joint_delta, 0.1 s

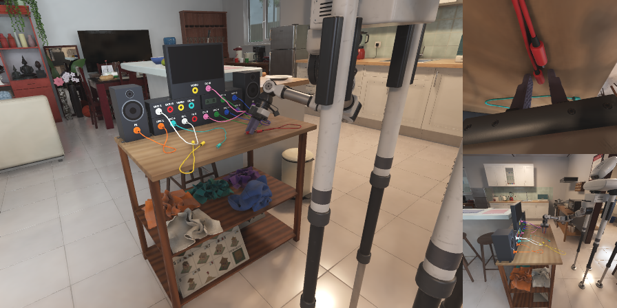R joints 76 57 -82 102 85 -86 -58, 712 -78 815, 9 52 -85, -99 17 0, 26. Torso joints 658. Base. Camera -242 671 1209, 77 -51 -39, -57 -82 -5

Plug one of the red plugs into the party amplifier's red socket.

R500500500500500500500474 B500500500
